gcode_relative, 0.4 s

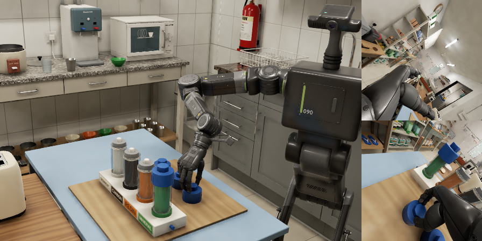R 459 -315 888, 0 0 -100, 99 -13 0, 39, tips 15 19 124, 24 73 126, 7 73 125, -10 40 66, -22 39 60. L 517 219 1237, 31 -94 16, -94 -33 -5, 96, tips 15 12 123, 21 -106 124, 4 -106 125, -13 -107 122, -28 -104 102. Base. Camera 1593 293 1610, -81 -47 -35, -52 85 4

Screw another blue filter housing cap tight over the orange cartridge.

T1 G91 G1 X0.0 Y0.0 Z0.0 A0.0 B0.0 C0.0 S17.4
T1 M100 (thumb) 0.1 1.4 0.1
T1 M100 (index) 0.1 -3.0 0.1
T1 M100 (middle) 0.0 -2.4 0.1
